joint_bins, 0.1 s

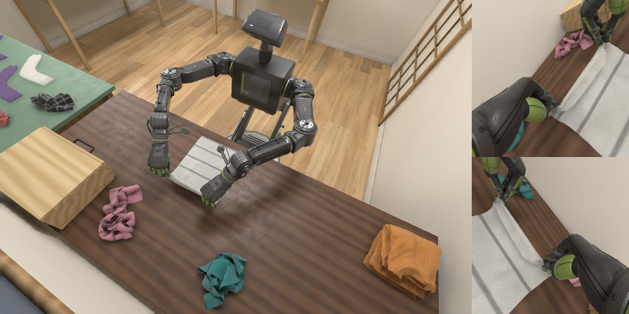R joints 95 25 -89 60 85 -51 10, 697 -115 97, 12 6 -99, 88 45 13, 0, tips 17 38 125, 21 52 126, 4 50 126, -13 47 122, -28 49 109. L joints 99 22 -97 57 92 -47 9, 704 102 97, 13 -6 -99, -88 45 -14, 0, tips 14 -44 123, 22 -50 126, 4 -46 126, -13 -47 122, -28 -49 109. Torso joints 245. Base. Camera 963 321 886, -51 -23 -83, -48 88 5

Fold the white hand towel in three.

128 132 127 137 124 129 134 0 128 128 128 128 128 128 128 128 128 128 128 128 128 128 128 129 133 126 140 123 130 136 0 128 128 128 128 128 128 128 128 128 128 128 128 128 128 128 128 128 128 128
